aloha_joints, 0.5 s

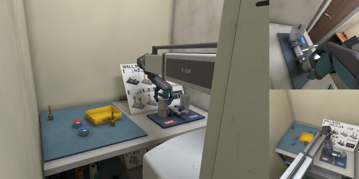R joints 8 85 196 -27 -111 131, 639 -169 103, 1 0 -100, -80 -60 -1, 52, tips 15 12 122, 24 79 123, 6 79 123, -9 31 78, -19 32 70. Torso joints 699. Base. Camera -147 353 433, 88 -39 -28, -40 -92 2
[0.133, 1.489, 0.196, -0.471, -1.932, 2.292, 0.56, 0.015, 0.012, 0.122, 0.024, 0.079, 0.123, 0.006, 0.079, 0.123, -0.009, 0.031, 0.078, -0.019, 0.032, 0.070, 0.699, 0.000, 0.000, 0.000]

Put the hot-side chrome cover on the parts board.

[0.132, 1.490, 0.197, -0.472, -1.935, 2.286, 0.36, 0.016, 0.028, 0.120, 0.023, 0.068, 0.122, 0.007, 0.067, 0.121, -0.008, 0.029, 0.071, -0.016, 0.031, 0.063, 0.699, 0.000, 0.000, 0.000]
